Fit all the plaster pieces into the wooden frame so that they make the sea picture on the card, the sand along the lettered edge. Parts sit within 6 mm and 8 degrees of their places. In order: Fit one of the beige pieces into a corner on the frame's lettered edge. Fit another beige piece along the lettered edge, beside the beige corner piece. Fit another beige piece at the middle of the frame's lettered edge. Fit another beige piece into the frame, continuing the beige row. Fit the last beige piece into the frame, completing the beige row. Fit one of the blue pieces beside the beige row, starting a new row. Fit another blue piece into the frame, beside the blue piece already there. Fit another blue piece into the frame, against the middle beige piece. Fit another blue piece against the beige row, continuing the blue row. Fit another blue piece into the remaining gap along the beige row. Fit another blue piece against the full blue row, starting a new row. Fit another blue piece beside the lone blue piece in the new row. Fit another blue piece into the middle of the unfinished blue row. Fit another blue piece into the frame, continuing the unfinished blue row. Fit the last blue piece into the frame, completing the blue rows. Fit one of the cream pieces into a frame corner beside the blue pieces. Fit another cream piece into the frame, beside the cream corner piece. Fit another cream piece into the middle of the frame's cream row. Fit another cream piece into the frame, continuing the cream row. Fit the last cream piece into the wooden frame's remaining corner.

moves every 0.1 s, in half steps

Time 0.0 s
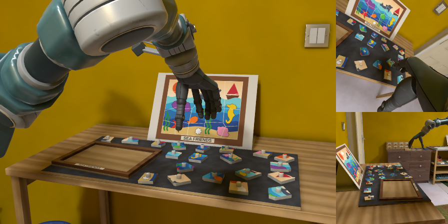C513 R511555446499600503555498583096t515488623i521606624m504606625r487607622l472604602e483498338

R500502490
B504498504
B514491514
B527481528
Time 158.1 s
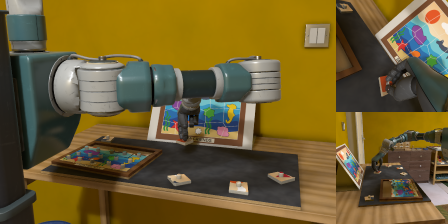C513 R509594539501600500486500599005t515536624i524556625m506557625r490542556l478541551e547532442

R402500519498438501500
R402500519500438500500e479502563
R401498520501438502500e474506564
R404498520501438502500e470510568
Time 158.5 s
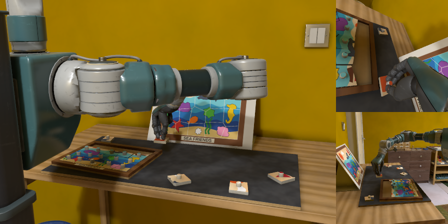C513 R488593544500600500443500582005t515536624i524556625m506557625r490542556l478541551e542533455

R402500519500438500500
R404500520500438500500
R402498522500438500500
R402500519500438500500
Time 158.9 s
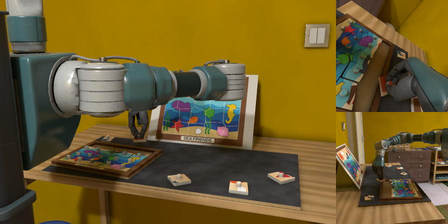C513 R468594549500600499413501549005t515536624i524556625m506557625r490542556l478541551e533537471

R402500519501438502500e428520580
R402498519501438502500
R402498519500438500500t500511497r500501500
R405500519502440499500
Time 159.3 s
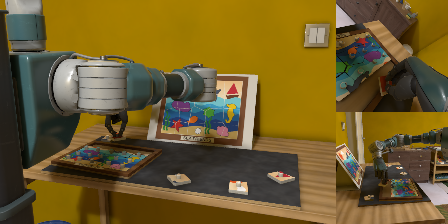C513 R448594553500600499400500505005t515536624i524556625m506557625r490542556l478541551e516541488

R412504519502446499500
R424512514500452500500e400506551
R446520510500466500500
R467522506502480499500
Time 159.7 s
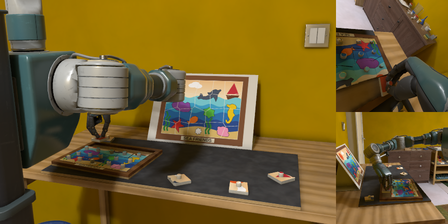C513 R432596557500600499404500471005t515536624i524556625m506557625r490543556l478541551e496543499

R486516501502490499500
hold
R499500498
hold
hold
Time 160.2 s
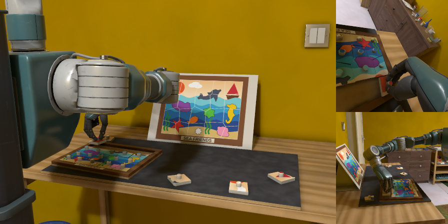C513 R430598557500600500406500466005t515536624i524556625m506557625r490543556l478541551e493544500

R496502495500498500500
R493504495
R495506497500498500500
R498510497
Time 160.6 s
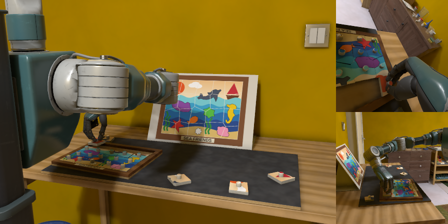C513 R430599557500600500406500465005t515536624i524556625m506557625r490543556l478541551e492544500

R499514498
R497514500
R494512499
R494510499
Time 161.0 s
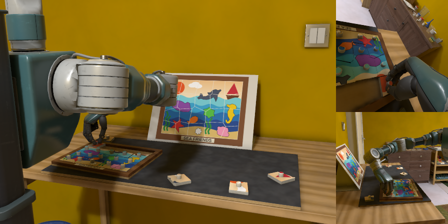C513 R429602557500600500406500465005t515536624i524556625m506557625r490543556l478541551e492546500

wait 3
Rt500506498i499498499m500497499
Rt500499500i500499500m500499500
Ri500501500m500501500
Rt500498500i500502500m500502500
R499500498t500498500i500503500m500503500
Rt500497500i500503500m500503500
Rt500491500i500508500m500508500r500499502l500500502
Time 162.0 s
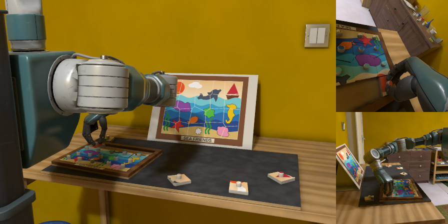C513 R429603557500600500406500465011t515534624i524559625m506561625r490543556l478541551e491546500

Rt500490500m500506500r500498506l500499503
Rt500490500r500499505l501498506
Rr500499503
Rt500499500r500500502l500500503
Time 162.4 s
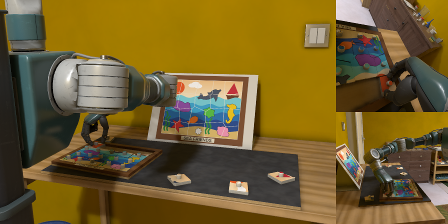C513 R429603557500600500406500465028t515524624i524566625m506566625r490541562l479540556e491547500

Rt500503500r500500502l500500502
Rr500500502
Rt500502500r500499503l501499502
R500490497t500505499i499498500m500498499
R503474495t501509498i499496499m500496498r500500498l501500498
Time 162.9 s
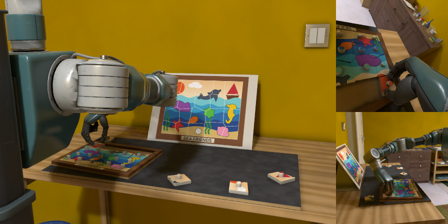C513 R429601557500600500406500465023t515528624i524565625m506565625r490540565l479539559e492546500

R521466481500508500500t500500501i500501500m500501500r500500501l500500501
R549466459500518500500t500497501l500500501e583482470
R577476439500526500500e618484442
R592488427498530501500e625492423
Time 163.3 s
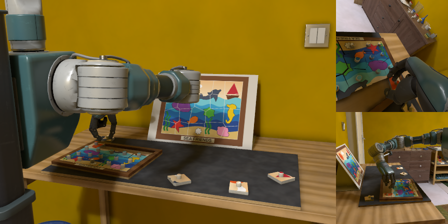C513 R441596547500600500402501478025t515527624i524567625m506567625r490540566l479539560e508543493

R599498422498532501500e620496410
R599500422500532500500e610492400
R596498421500534500500
R596498421498534501500
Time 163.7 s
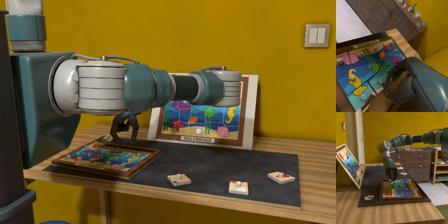C513 R460595533500600501400500500025t515527624i524567625m506567625r490540566l479539560e532541471

R599500422497532500500
R599500422499532498500e561488375
R597500423500532500500e551484368
R596498421500534500500e538482365
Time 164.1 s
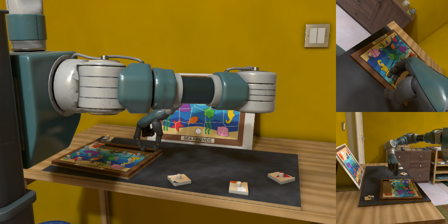C513 R484595514500600501404499527025t515527624i524567625m506567625r490540566l479539560e546539444

R597500420497534500500
R599500422497532500500
R597498423499532498500
R597498423499532498500
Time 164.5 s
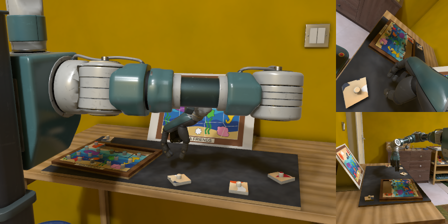C513 R505595497500600500413500550025t515527624i524567625m506567625r490540566l479539560e549536415

R597498423500532500500
R599500422500534500500
R599500422499534498500
R599500422499532498500
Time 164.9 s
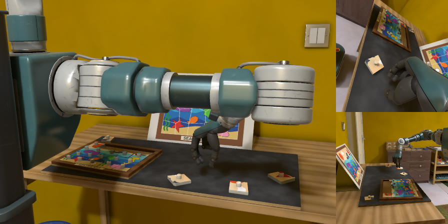C513 R524595483500600500426500567025t515527624i524567625m506567625r490540566l479539560e544531390

R592502427499530498500
R583506434499528498500e467492437
R564512449499522498500
R541520465500514500500
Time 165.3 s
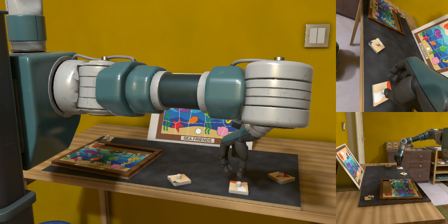C513 R543597468500600500442500582025t515527624i524567625m506567625r490540566l479539560e537528376

R521520481500508500500
R508512494
R500502500
hold
hold
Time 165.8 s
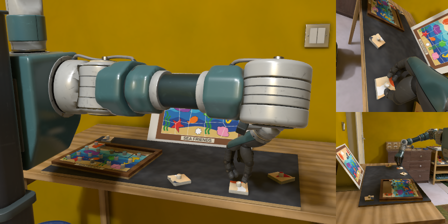C513 R545600466500600500444500583025t515527624i524567625m506567625r490540566l479539560e536528375

hold
R498508504t500504500i500498500m500498500
R499516506t500506500i500496500m500496500
R500520503i500496500m500496500
